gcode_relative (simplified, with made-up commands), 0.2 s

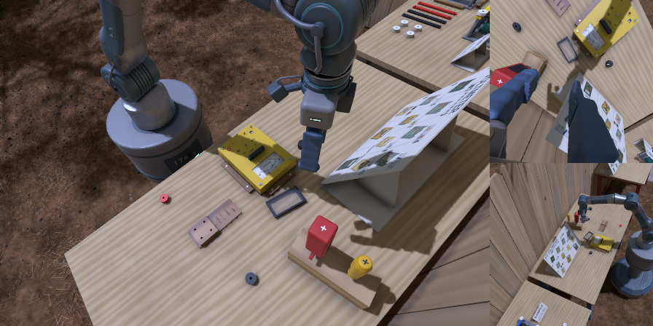R 600 176 281, -1 2 -100, -53 85 2, 55. Base. Camera 791 -85 697, -49 25 -84, 62 78 -13

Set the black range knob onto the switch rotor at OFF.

G91 G1 X-22.5 Y25.5 Z0.7 A1.0 B0.4 C-20.3 S46.3
